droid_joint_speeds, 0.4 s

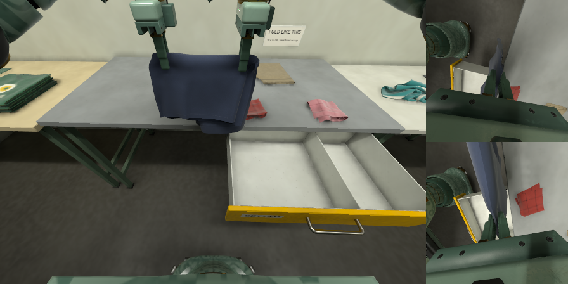R joints 130 10 -101 59 -106 124 -85, 578 -77 1117, -1 1 -100, 100 0 -1, 8. L joints 123 17 -88 61 157 -137 8, 586 127 1119, -2 -1 -100, 100 0 -2, 8. Torso joints 247. Base. Head 0 50. Camera 182 1 1276, 64 0 -77, 0 -100 0

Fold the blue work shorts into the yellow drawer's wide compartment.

[0.00, 0.00, 0.00, 0.00, 0.00, 0.00, 0.00, 0.96, 0.00, 0.01, 0.00, 0.01, 0.00, 0.00, 0.00, 0.96, 0.000, -0.004, -0.284, 0.001, 0.00, 0.00]
